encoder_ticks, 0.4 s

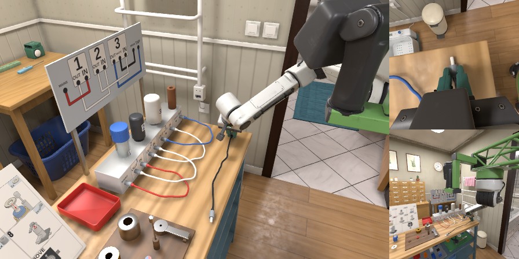R joints 76 81 -127 110 45 -80 139, 721 -327 19, 1 -48 -88, -100 -1 0, 14. Torso joints 455. Base. Camera 519 604 712, 30 -75 -58, -93 -37 0
2918,2971,603,3296,2563,1136,3635,14,455,0,0,2048

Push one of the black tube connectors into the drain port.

2909,2986,630,3303,2588,1121,3622,0,455,0,0,2048
